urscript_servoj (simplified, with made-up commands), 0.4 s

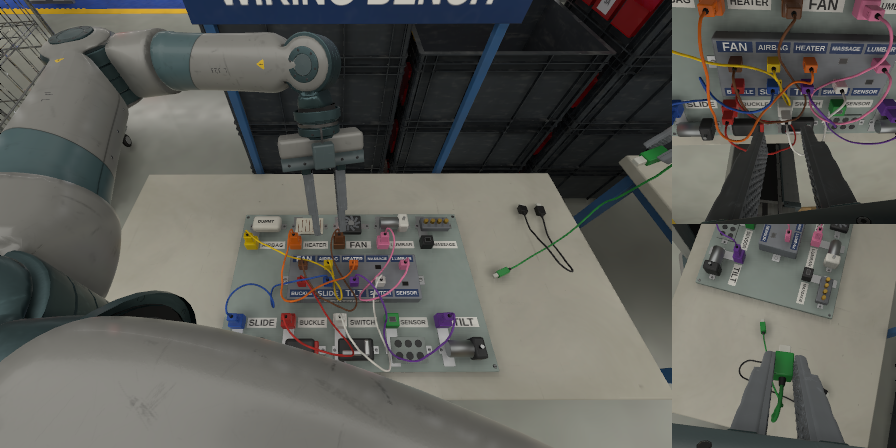R joints 114 55 -106 81 -54 95 -88, 600 -364 345, -17 36 -92, 90 43 0, 19. L joints 84 43 -83 127 -66 85 112, 373 120 217, -41 -22 -88, 48 -88 0, 36. Torso joints 794. Base. Head 19 57. Camera 121 21 643, 51 17 -84, 32 -95 0
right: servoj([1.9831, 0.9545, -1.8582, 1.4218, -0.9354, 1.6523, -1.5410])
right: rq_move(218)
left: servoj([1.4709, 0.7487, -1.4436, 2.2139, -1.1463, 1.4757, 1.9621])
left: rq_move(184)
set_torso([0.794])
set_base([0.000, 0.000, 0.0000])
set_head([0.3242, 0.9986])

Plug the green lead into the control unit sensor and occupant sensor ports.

right: servoj([2.0861, 0.8438, -1.8770, 1.2435, -1.0129, 1.6962, -1.2974])
right: rq_move(255)
left: servoj([1.4615, 0.5534, -1.4530, 2.0283, -1.1679, 1.4524, 1.9878])
left: rq_move(176)
set_base([0.000, 0.000, -0.0005])
